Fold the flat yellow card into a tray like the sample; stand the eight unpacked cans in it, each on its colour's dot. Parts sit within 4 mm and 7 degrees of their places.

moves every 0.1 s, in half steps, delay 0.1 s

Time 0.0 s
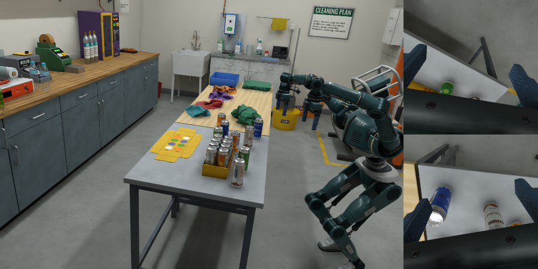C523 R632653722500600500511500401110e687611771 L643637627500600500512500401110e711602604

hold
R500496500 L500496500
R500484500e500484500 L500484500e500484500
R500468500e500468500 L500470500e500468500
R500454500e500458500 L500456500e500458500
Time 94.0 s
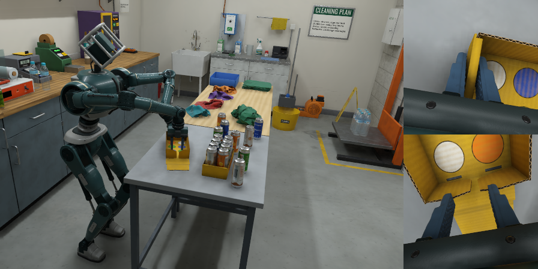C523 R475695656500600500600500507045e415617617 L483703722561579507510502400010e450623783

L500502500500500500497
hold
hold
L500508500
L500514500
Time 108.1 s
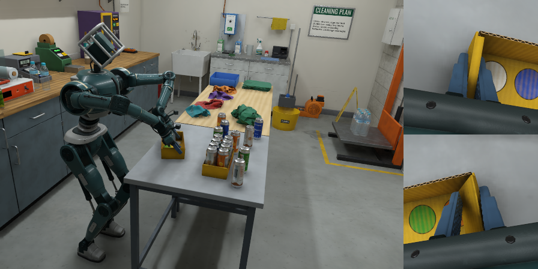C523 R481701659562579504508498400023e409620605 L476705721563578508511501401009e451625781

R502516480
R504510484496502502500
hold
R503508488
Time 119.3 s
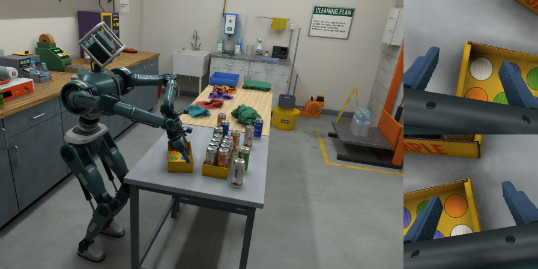C523 R493688619552585502508497400080e399616592 L487689682552585507509502400080e455621750

R500448498e500450500 L500448500e500452500
R500446498e498450500 L500446500e500450502
R500452500e498456500 L500452500e500454500
R500462502e500462500 L500462500e500462500
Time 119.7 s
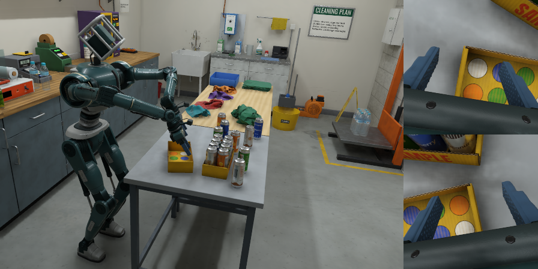C523 R493677619553585502508497400080e399606592 L487678682552585507509502400080e455610750

R502462500e500460500 L502462500e500462500
R500458500e500458500 L500458500e500458500
R500460500e500460500 L500460500e500458500
R500462500e500460500 L500462500e500460500
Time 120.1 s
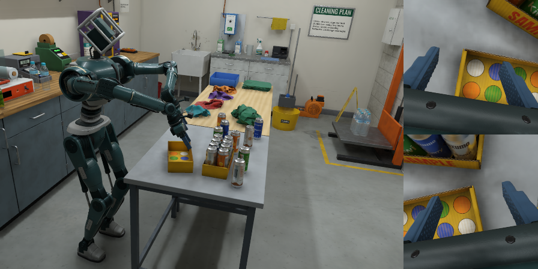C523 R493669619553585502508497400080e399597592 L487669682552585507509502400080e455602750

R500470500e502462500 L500470500e500464498
R500482500e502474502 L500482500e502476498
R500496500
hold
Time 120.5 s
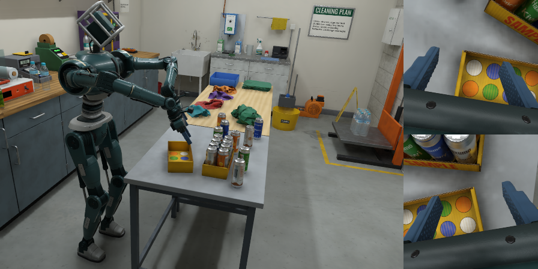C523 R493663619553585502508497400080e399590592 L487664682553585507509502400080e455594750

hold
hold
L503498506
L526500537
L551500570
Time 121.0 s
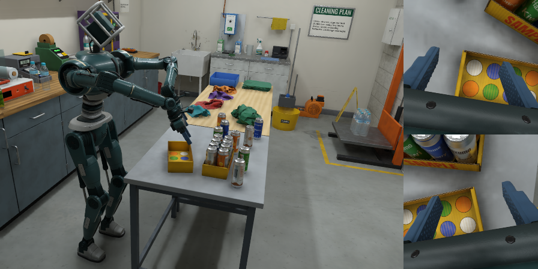C523 R493664619553585502508497400080e399590592 L487664683552585507509502400080e455594750

L563500587500498498500
L565498589
L563498587498500496500e490496571
L563498587e487494569
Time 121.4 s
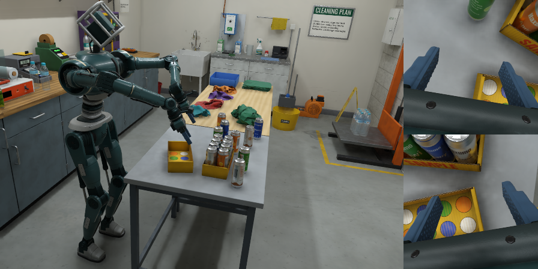C523 R493664619553585502508497400080e399590592 L499664699553585507510502401080e455595765

L565498589e485498563
L563498589500498498500e484504559
L563498589500498496500e485506551
L563500587e483504546
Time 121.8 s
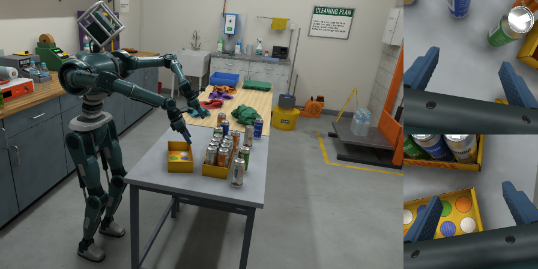C523 R493664619553585502508497400080e399590592 L512663718554584507510501401080e451594778

L565500587500500496500e484502540
L563498587
L563498589
L563500589498500498500
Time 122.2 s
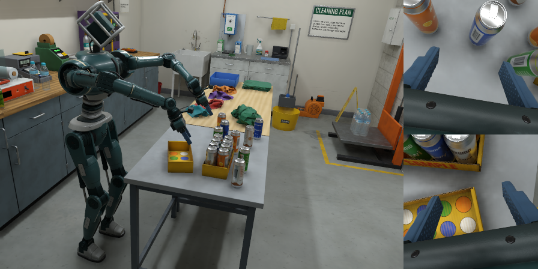C523 R493663619553585502508497400080e399590592 L526663737556583507510501401080e448595787

L565504589498498496500
L563510587500498496500
L559526585
L552536574500500496500
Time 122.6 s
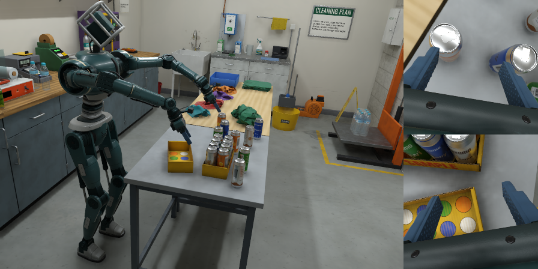C523 R493664619553585502508497400080e399590592 L539664756557582507511500401080e447599791

L533526546
L512510515
L502498498
hold
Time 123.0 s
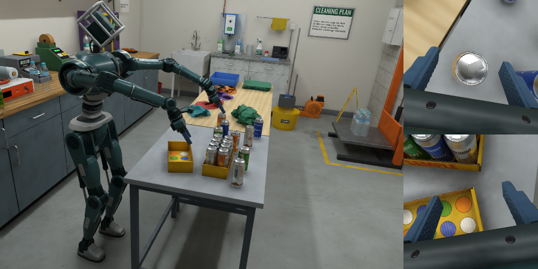C523 R494664619553585502508497400080e399590592 L546670766558581507511500401080e447603789

L498504498
L494522495
L491542491e503510492
L493554491
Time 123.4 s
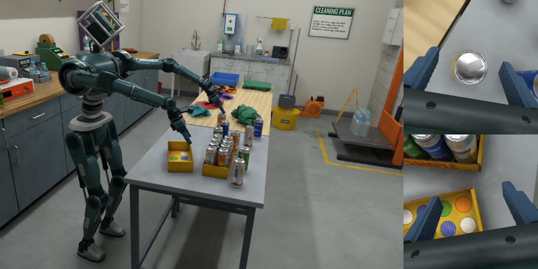C523 R493664619553585502508497400080e399590592 L546671766559581507511500401080e447604789

L496554496
L500540502
L500522502500500500460
L500508500500500500460
